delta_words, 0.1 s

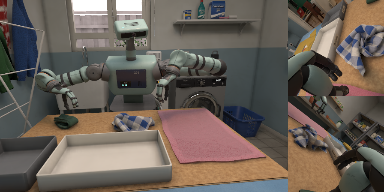R -342 250 787, 35 92 -18, 74 -39 -55, 63, tips 12 1 104, 18 77 106, 3 77 106. L 83 218 773, 0 100 0, 66 0 75, 20, tips 13 -23 104, 18 -56 105, 4 -56 105. Base. Camera 1161, -1 25 97, 100 2 0

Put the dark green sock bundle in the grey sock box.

R left 33 down 2 away 12 tipnear 1 cw 3 tipleft 1 open 1t500500500i500500500m500500500 L right 0 open 1t499500500i500500500m500499499 B500500500
